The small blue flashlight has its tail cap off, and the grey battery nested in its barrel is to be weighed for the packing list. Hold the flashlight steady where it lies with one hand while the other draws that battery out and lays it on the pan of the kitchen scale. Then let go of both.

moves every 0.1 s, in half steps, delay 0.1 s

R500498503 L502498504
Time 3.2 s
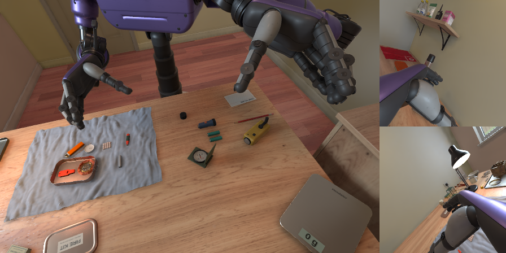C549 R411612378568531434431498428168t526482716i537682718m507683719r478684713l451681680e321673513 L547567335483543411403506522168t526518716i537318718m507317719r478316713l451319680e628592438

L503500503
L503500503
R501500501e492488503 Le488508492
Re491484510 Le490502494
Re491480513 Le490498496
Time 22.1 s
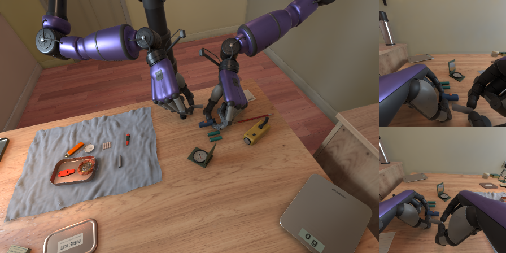C549 R491654413551586496486503401000t529563695i531598698m512579610r482575598l461573589e342602474 L510663393451580464452510587012t530445695i530392698m511421610r482425598l461427589e634574504

R539536580496520504500e566546546
R529538555499514504500e551544551 Lt501496499i501504498
R520534534502508504500e537542555 L501500501t500497500i500504499m500500501r500500501l501501501
R511526518e519530541 Lm500501503r500501502l501501502
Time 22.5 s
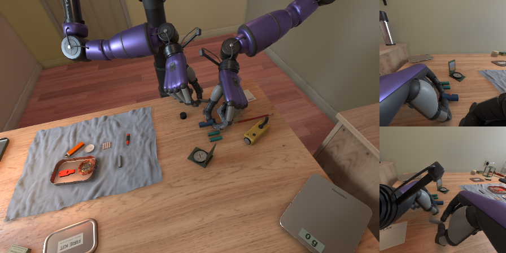C549 R498661427548587485472499404000t529563695i531598698m512579610r482575598l461573589e355613487 L510663393451580464452510587012t530445695i530392698m511421610r482425598l461427589e634574504

R505518510500500503500e504518528
R500510503e500514521 Lt500496499
R500506503501500501500e498512520 Li501505498l501500500
Lt501495498m500499499r500499499l501500499
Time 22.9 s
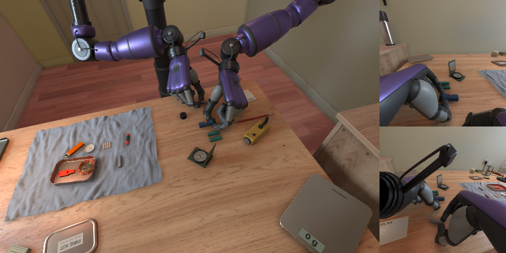C549 R499664428546588486471500404000t529563695i531598698m512579610r482575598l461573589e357617493 L510663393451580464452510587012t530445696i530392698m511422612r482426600l461428591e634574504

R500500503 Lt500494498i501506497m500499498r500499498
Ll501499499
Lm500500498
Rt501504499i501496498
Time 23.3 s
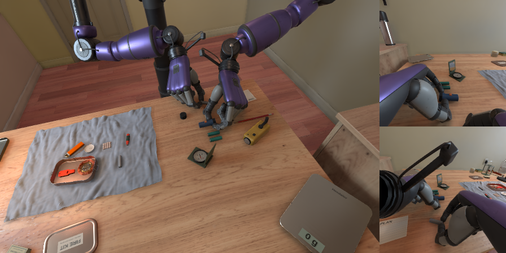C549 R499665429546588486471500404000t529563695i531598698m512579610r482575598l461573589e357617494 L510663393451580464452510587012t530445695i530392698m511421611r483425599l462427590e634574504

Rt500501500i500499500l501500500
Rt500499500i500501500l500500501
Rt500498500i500502500l500500501
Rt500497500i500503500l500500501
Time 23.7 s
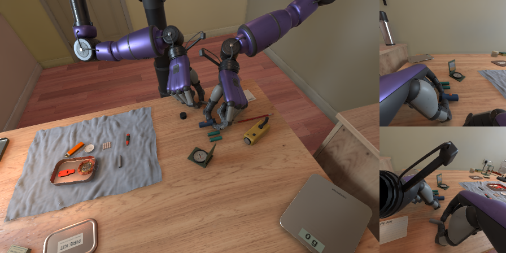C549 R499665429546588486471500404001t529562696i531599698m512579610r482575598l461573589e357617494 L510663393451580464452510587012t530445695i530392698m511421610r483425599l462427590e634574504

Rt500496500i499504500l501500500
Rt500488501i498513500m500498508r500496505l502497506
Ri498514500m500499510r500498505l501499506
Rt500493501i498513499m499499510r500497511l501499507
